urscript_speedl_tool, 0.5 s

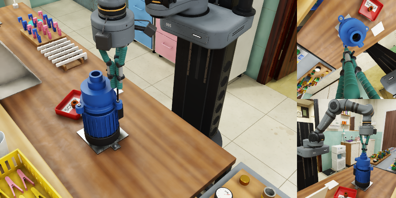R -79 508 673, 0 100 1, -70 -1 72, 4. Base. Camera 732, 1 64 77, 100 -1 0

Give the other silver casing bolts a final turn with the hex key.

speedl(in_tool([-0.008, 0.015, -0.135, 0.10, 0.28, 1.89]), a=5)
rq_move(255)
set_base([0.000, 0.000, 0.000])
